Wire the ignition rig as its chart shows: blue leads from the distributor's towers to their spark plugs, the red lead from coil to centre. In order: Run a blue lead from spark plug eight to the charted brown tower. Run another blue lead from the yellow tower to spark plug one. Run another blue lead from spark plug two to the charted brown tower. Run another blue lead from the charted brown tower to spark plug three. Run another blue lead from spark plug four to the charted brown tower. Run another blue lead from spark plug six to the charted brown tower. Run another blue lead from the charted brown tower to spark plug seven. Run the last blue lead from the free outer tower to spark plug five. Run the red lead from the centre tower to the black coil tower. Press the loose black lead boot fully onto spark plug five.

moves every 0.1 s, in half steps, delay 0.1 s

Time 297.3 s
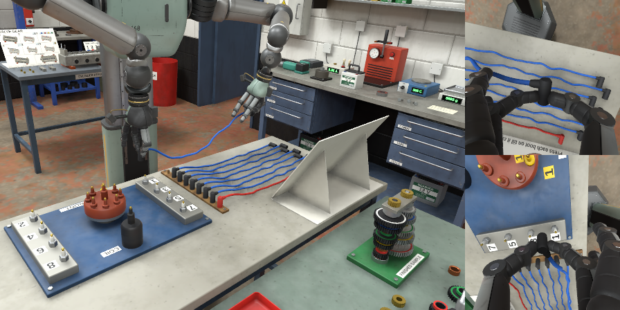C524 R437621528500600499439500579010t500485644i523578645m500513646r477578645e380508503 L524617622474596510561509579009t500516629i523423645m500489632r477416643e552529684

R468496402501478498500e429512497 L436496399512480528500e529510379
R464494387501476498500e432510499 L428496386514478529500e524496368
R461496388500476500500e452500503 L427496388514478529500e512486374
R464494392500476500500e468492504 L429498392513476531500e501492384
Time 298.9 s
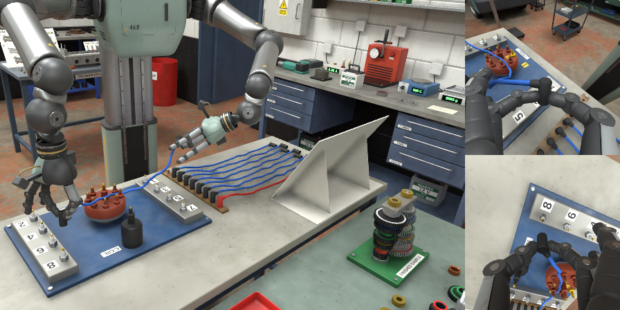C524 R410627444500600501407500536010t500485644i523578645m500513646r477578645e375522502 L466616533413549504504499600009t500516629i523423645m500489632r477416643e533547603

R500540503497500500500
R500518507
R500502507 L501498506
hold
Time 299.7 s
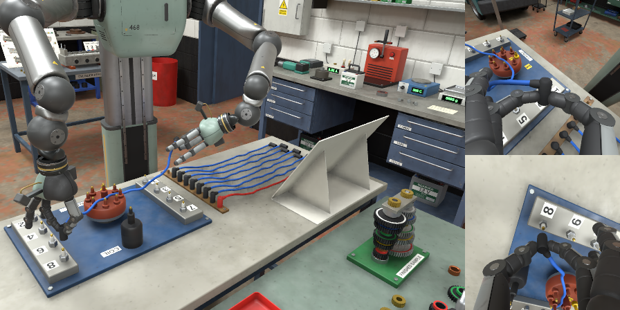C524 R410633443500600500407500536010t500485644i523578645m500513646r477578645e376525502 L466616533413549503503500600009t500516629i523423645m500489632r477416643e533547602

R503496509 L503498507
hold
R501496506
hold
hold
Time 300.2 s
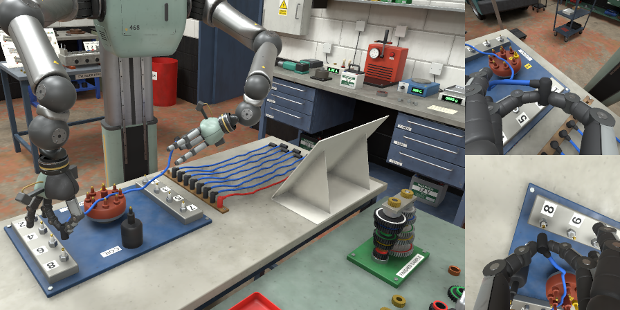C524 R410632444500600500407500536010t500485644i523578645m500513646r477578645e376525502 L466616533413549503503500600009t500516629i523423645m500489632r477416643e533547603

R494514498504500501500t500517492m500472485
R489528492507500500500t500521490m500467481
R493534495506500499500t500522489m500466480
R498530499503500500500
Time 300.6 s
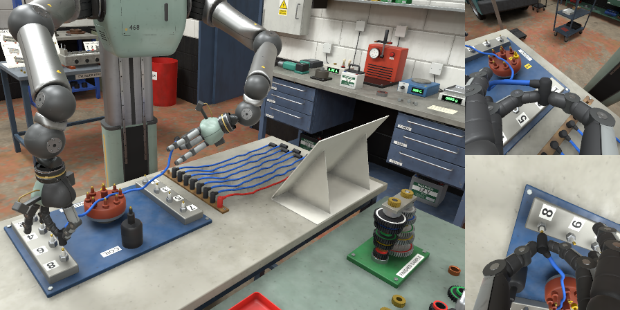C524 R409638442500600504407499536010t500485644i523578645m500513646r477578645e383531503 L466616533413549503503500600009t500516629i523423645m500489632r477416643e533547603

R499530504 L499498504
R498528506
R500528507
R500530507
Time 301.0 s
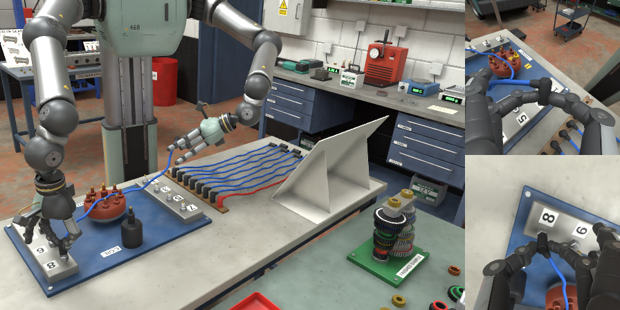C524 R409643442500600504407499536009t500486644i523578645m500513645r477578645e388538505 L466616533413549503503500600009t500516629i523423645m500489632r477416643e533547603

R500526507
R500520507
Re511526508
R497516508
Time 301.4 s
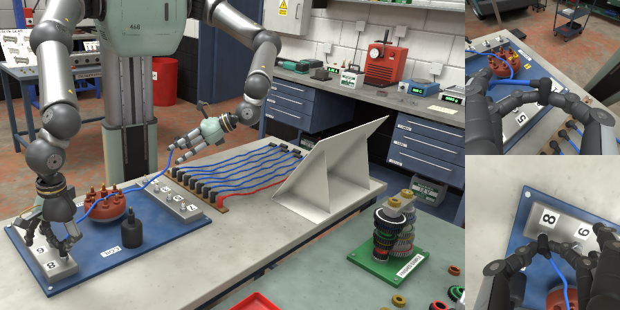C524 R409644442500600504407499536009t500487643i523578645m500513645r477578645e390540506 L466616534413549503503500600009t500516629i523423645m500489632r477416643e533547602

R497504508
R498492506
R498490506
hold
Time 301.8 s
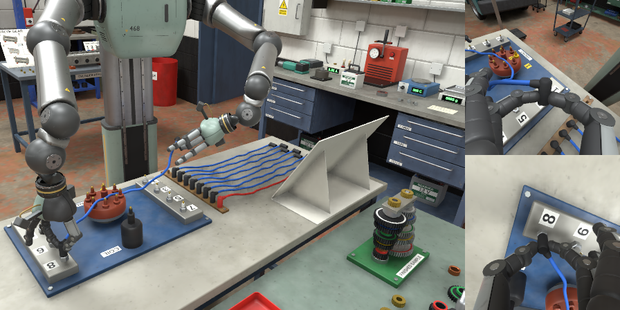C524 R409644442500600505407498536010t500486643i523578645m500513645r477578645e388539505 L466616533413549503503500600009t500516629i523423645m500489632r477416643e533547603

hold
hold
R500494507t500517492m500473486
R500496507t500506498m500490497
R500498507t500499500m500501500
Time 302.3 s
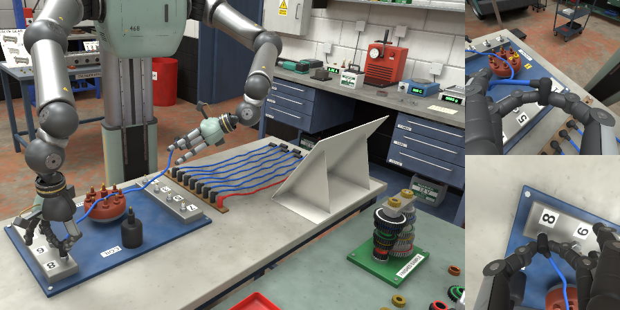C524 R409644442500600505407498536010t500485644i523578645m500514646r477578645e387538505 L466616533413549503503500600009t500516629i523423645m500489632r477416643e534547603

R500494507
R500472507
R500442510t500499499m500500499
R503406519t500497499m500502499
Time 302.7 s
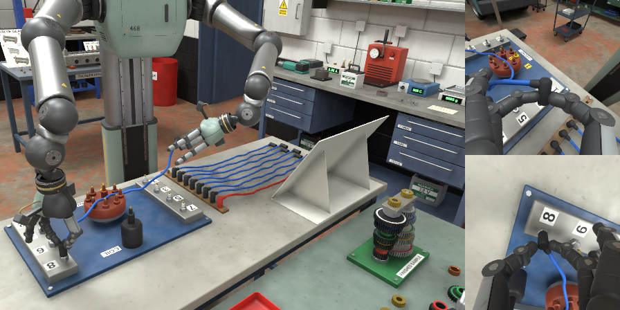C524 R409638442500600504407499536013t500484644i523578645m500515646r477578645e383533504 L466616533413549503503500600009t500516629i523423645m500489632r477416643e533547603

R507384532500502500500t500494500i500510495m500506500r500510495
R513376541502506501500t500493501i500514492m500506501r500514492
R521380551502506501500i500514492m500505501r500518490
R532398569502506497500t500496501i500513491r500515490e455440505
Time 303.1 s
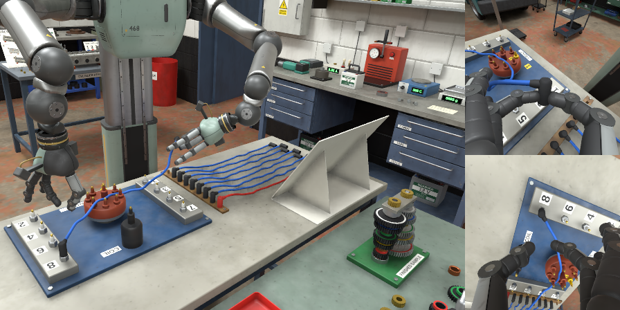C524 R412612450500600504408499539025t500478644i523589639m500521646r477591638e369515502 L466616533413549503503500600009t500516629i523423645m500489632r477416643e533547603

R542420590500508493500i500510493r500510492e447448509
R548448609500508486500i500508494r500505496e440468512
R551474619501508481500i500505496r500503498
R554484625502510477500i500504497
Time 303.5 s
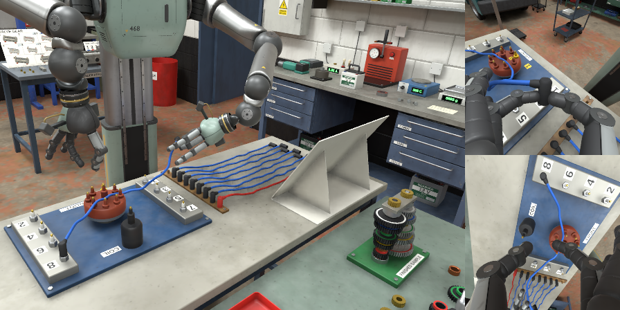C524 R421601468508600503410506543028t500476644i523599632m500522646r477598633e358508504 L466616533413549503504500600009t500516629i523423645m500489632r477416643e533548603

R555488624502510472500r500504497
R555490621502508470500
R555488621502508470500
R557488625501508471500
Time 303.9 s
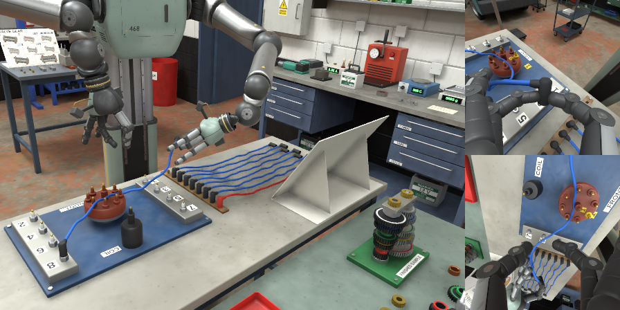C524 R436597497531595501418527550028t500476644i523602629m500522646r477601630e342513508 L466616533413549503503500600009t500516629i523423645m500489632r477416643e533548603

R556490622502506472500r500502498
R557496618503504475500
R556504608502504480500
R557518589502504487500
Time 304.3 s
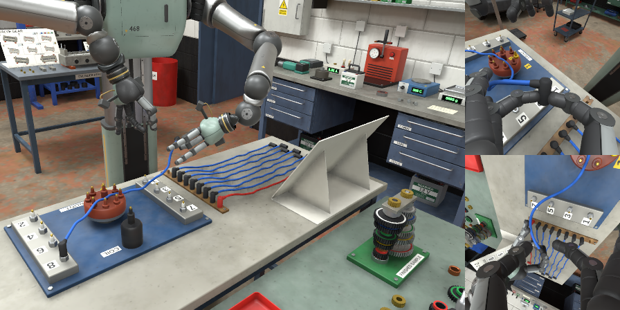C524 R447596519546589499425540553028t500476644i523602629m500522646r477601631e341516508 L466616533413549503503500600009t500516629i523423645m500489632r477416643e533548603

R558534570501502491500e570522476
R549538552
R538530536
R518516520
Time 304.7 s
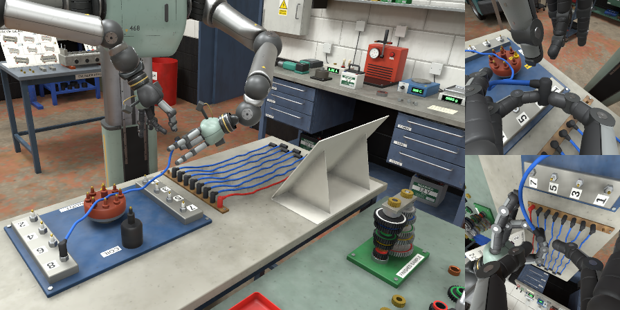C524 R460604533551586499428543554028t500476644i523602629m500522646r477601631e358522503 L467616533413549503503500600009t500516629i523423645m500489632r477416643e533547603

R504504508
hold
hold
hold
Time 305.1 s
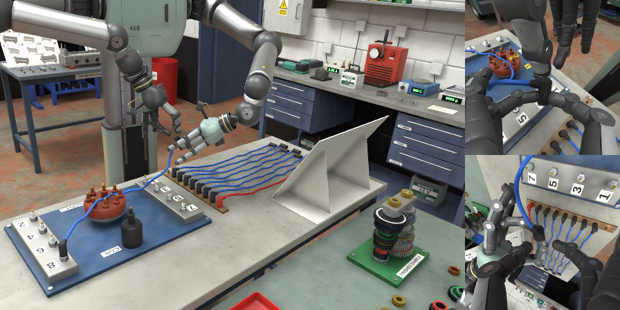C524 R460605534551586499428543554028t500476644i523602629m500522646r477601631e359522503 L466616533413549503503500600009t500516629i523423645m500489632r477416643e533547603

hold
R500500500
R498500499
hold
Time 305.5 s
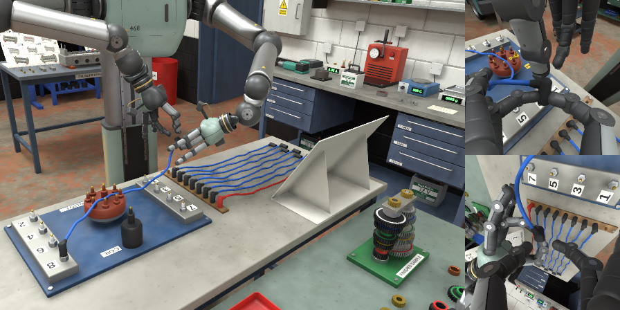C524 R460605534551586499428543554028t500476644i523602629m500522646r477601631e358522503 L466616533413549503503500600009t500516629i523423645m500489632r477416643e533547603

hold
hold
R510506500t500502500m500497500r500502498
R517512497499502502500t500504500m500496500
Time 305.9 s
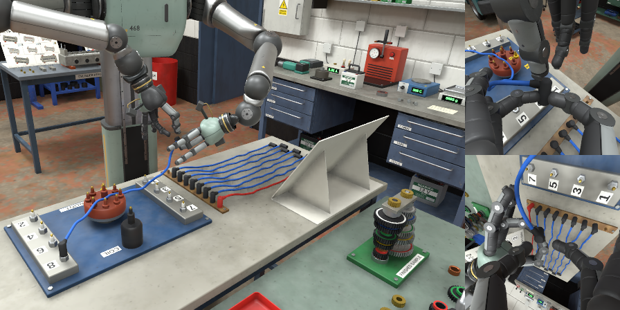C524 R461605533551586499428543554027t500476644i523602629m500522646r477601631e359523503 L466616533413549503503500600009t500516629i523423645m500489632r477416643e533547603

R518518498m500495500
R514518500497502500500t500504500m500495500
R509512501t500504500m500495500
R502506504m500495500
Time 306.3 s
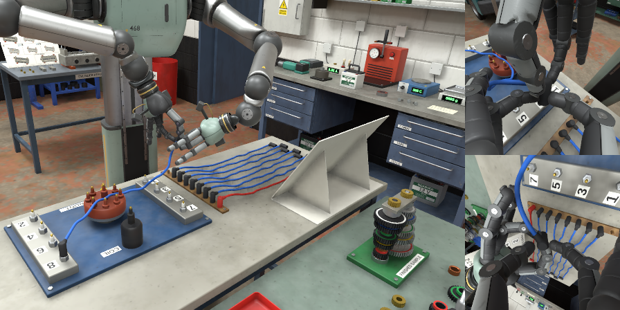C524 R464609532550586497428543555018t500481644i523602629m500516646r477600631e364525503 L467616533413549503503500600009t500516629i523423645m500489632r477416643e533547603

Rt500504500m500498500
Rt500504501m500501500
Rt500503499m500493497r500502498
Rt500511495i500496503m500478490r500499500
Rt500519490i500494505m500466481r500496503
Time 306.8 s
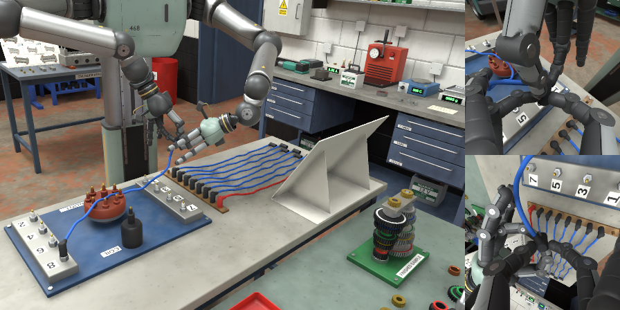C524 R464610533550586497428543555013t500484645i523602629m500514646r477600631e364525503 L466616533413549503503500600009t500516629i523423645m500489632r477416643e533547603

Rt500522488i500494505m500465479r500494505
Rt500523489i500494505r500495504
Rt500522489i500494505m500466480r500497502
Ri500493505r500497502
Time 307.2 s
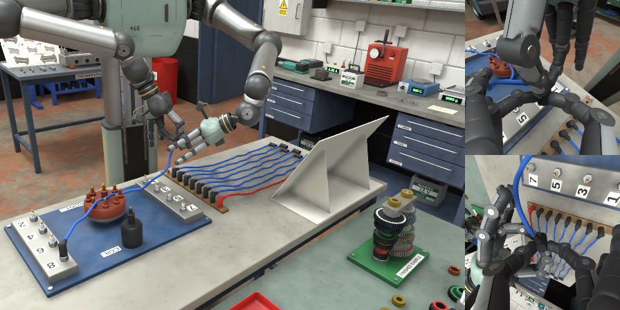C524 R464610533550586497428543555010t500485644i523596635m500512646r477593637e364525503 L466616533413549503503500600009t500516629i523423645m500489632r477416643e533547603

R499496502i500493504
Ri500496503r500497502
Ri500495503r500497502
Ri500494503
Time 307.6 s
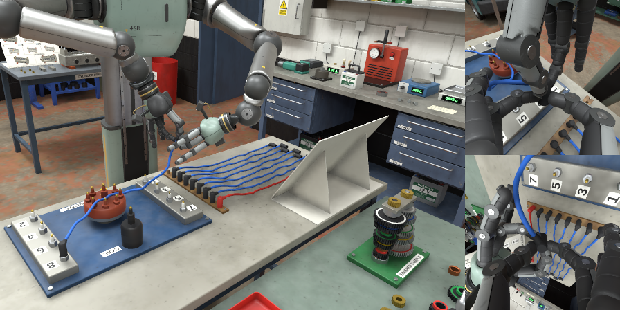C524 R464610533550586497428543555010t500485644i523589640m500512646r477589640e364525503 L466616533413549503504500600009t500516629i523423645m500489632r477416643e533547603

Ri500498501r500498501
Ri500498501 Lt500494497m500509495r500498499
Ri500497502 L500498503t500500501m500501500r500499500
Ri500497502r500498501 Lt500501500m500499500
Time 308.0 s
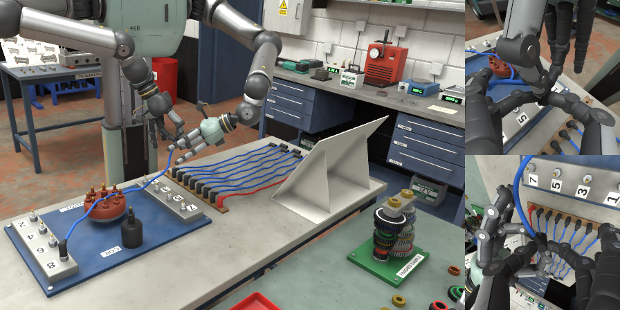C524 R464610533550586497428543555010t500485644i523584643m500512646r477586641e364525503 L466616533413549503504500600009t500516630i523423645m500489632r477415643e533547603

Lt500501500
Rr500497502 L499500504t500502500m500499500r500501500
Ri500501499r500497501 L500498503t500502500i500498499m500498500r500499500
R494492501504508501500 L513490502t500505499i500494497m500494499r500497498
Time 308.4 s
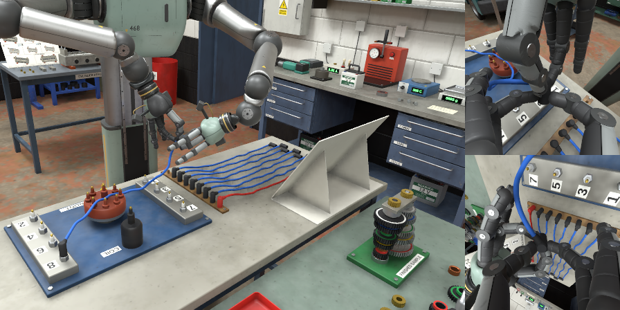C524 R464609533550586497428543555010t500485644i523582644m500512646r477584643e364525503 L467616533413549503503500600013t500518630i523422645m500487632r477416643e533547603

R487484501510520502500 L535478502t500508500i500486492m500490499r500489493
R480482498521538505500i500499500r500497501 L559474517496502492500t500508500i500483490m500490499r500489492
R474490492531556507500i500497501r500496502e491492503 L578480545488508475500t500505500i500484490r500490493
R476496488537568506500e489492502 L577492571480514455500t500501500i500488491m500497500r500495496
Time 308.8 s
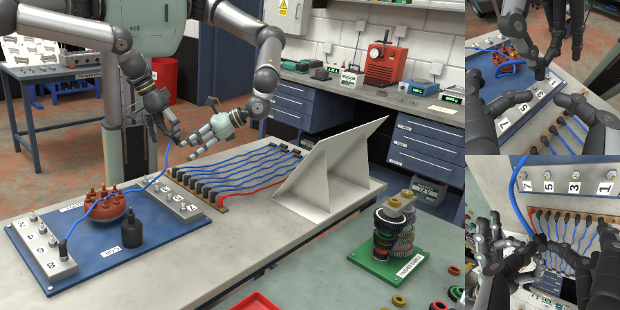C524 R460607531547588498445531578010t500485644i523581644m500512646r477580644e361523503 L479612537417556503506504600030t500525629i523406636m500478631r477407637e539541607

R478498487539576507500i500496501 L565508589475522438500i500493494r500495496
R478498490536576508500 L550520593475528431500i500496496
R478500490536578508500 L545522590478532426500r500496497
R479500488536578508500 L541524587483534427500i500498499r500496497
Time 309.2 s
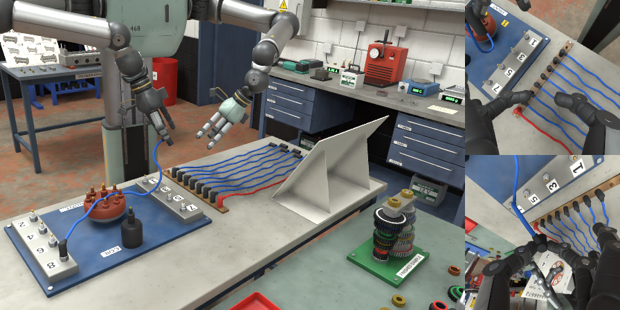C524 R455607529541591497498504600010t500485644i523577645m500512646r477578645e359523503 L493616556455589502530513594030t500525629i523399630m500477631r477403634e550529622

R480500486536580508500e503498500 L545528593487534428500r500496497e505460506
R482500487531578507500e504496501 L540524582492528441500r500496496
R482498490530578509500e506498499 L531518563496520461500
R482500490530580509500e506498499 L522512542499512477500e500488497
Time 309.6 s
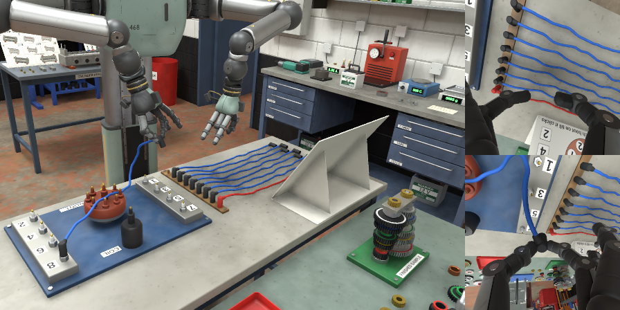C524 R451607525535594498555481582010t500485644i523577645m500512646r477578645e359523503 L503621573497600499553502585030t500525629i523397629m500477631r477399630e551523624

R482500490528582509500
R481498489525582510500 L502498504
R481500489525580510500
R481500489525582510500
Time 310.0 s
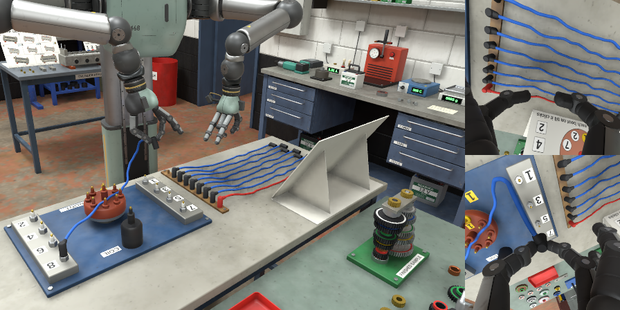C524 R447607523527596498592475530010t500485644i523577645m500512646r477578645e360523503 L504622575500600499555500584030t500525629i523398629m500477631r477398629e551522624

R478502490522582510500e508496499
R478502487519582511500e511488498
R476502486517582514500e515478496
R463510476512570521500
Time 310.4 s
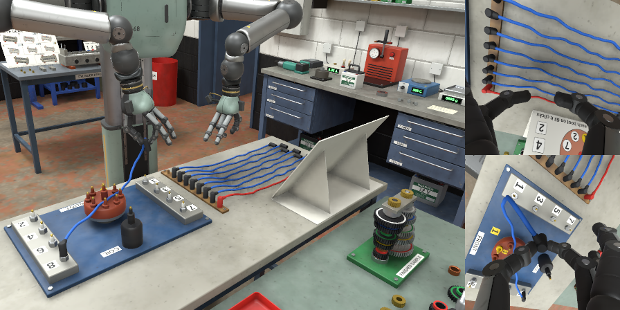C524 R442608519518598499593483467010t500485644i523577645m500512646r477578645e361520503 L504622575500600500555500584030t500525629i523398629m500477631r477398629e551522624

R438522459507548529500e520458499
R419534448503524527500e499458502
R410542440501510516500e459488506
R423554453500502507500
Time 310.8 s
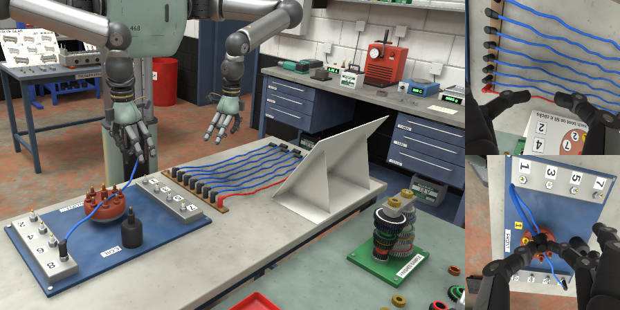C524 R426615509500600500584500445010t500485644i523577645m500512646r477578645e358515503 L505622575500600500555500584030t500525629i523398629m500477631r477398629e551522624

R459554479
R486542495
R502516501
hold
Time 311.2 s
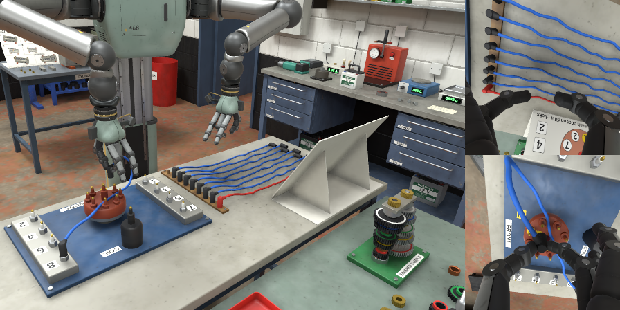C524 R420624505499600500584501446010t500485644i523577645m500512646r477578645e356519504 L504622575501600500555500584030t500525629i523398629m500477631r477398629e551522624

hold
hold
hold
hold
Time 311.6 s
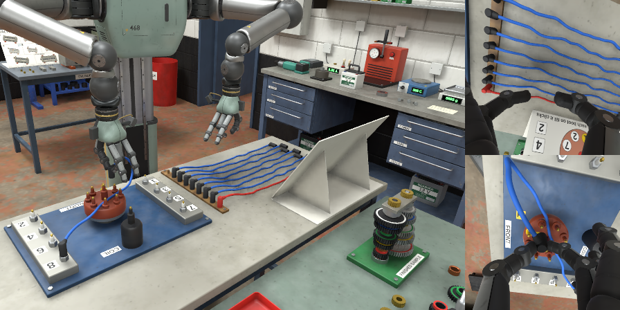C524 R421624506499600500584500446010t500485644i523577645m500512646r477578645e356519504 L504622575500600500555500584030t500525629i523398629m500477631r477398629e551522624

L497500500
hold
hold
hold
R503514509498500499500
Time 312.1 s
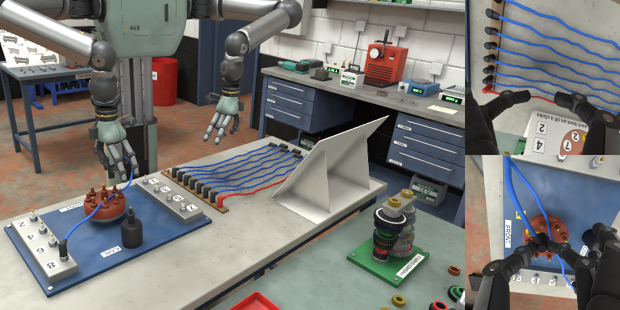C524 R421624505499600500584500446010t500485644i523577645m500512646r477578645e356519504 L504622575500600500555500584030t500525629i523398629m500477631r477398629e551522623

R507530515497500498500
R505534513 L499498502
R503534507
R500532503
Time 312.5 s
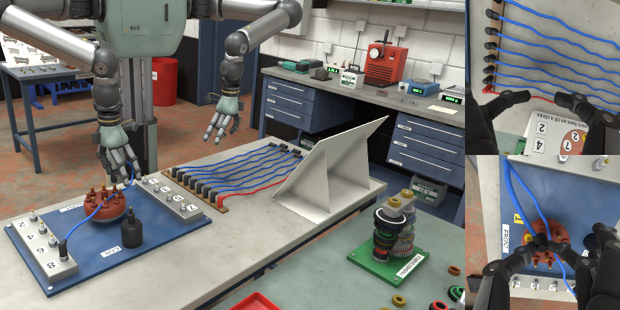C524 R422630507500600499584499446010t500485644i523577645m500512646r477578645e358523504 L504622575500600500555500584030t500525629i523398629m500477631r477398629e551522623

R498530503
R499530504
R499532504
R499526502
